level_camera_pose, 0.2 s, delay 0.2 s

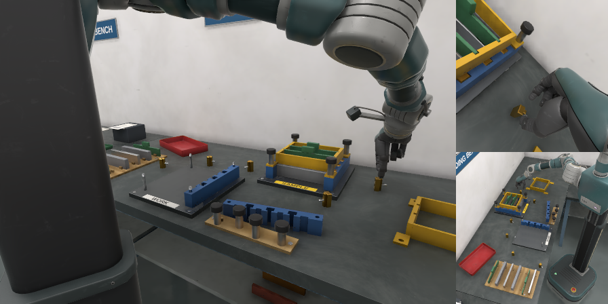R 405 286 694, 1 100 2, 37 -2 93, 18, tips 15 23 124, 15 70 126, 6 44 74, -10 40 66, -21 39 59. Base. Camera 347, -1 30 95, 100 3 0
R601572424501600502537498593018t500500500i500500500m500500500r500500500l500500500 B500500500

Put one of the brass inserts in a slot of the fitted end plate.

R601572423501600502537498593012t500505500i500495500r500499500l501500500
